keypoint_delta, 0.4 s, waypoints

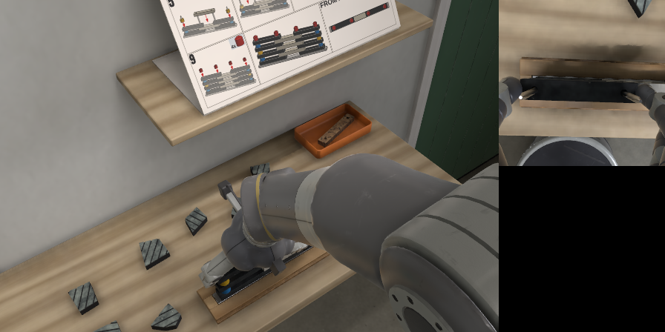R -51 754 506, -20 92 34, 84 -2 54, 119, tips 0 -75 176, 30 100 174, 0 68 178, -30 106 172. Base. Camera 847, -4 72 70, 100 6 0

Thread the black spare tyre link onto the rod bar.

R500499500495501497504501503t500497500i500500500m500503500r500500500 B500500500
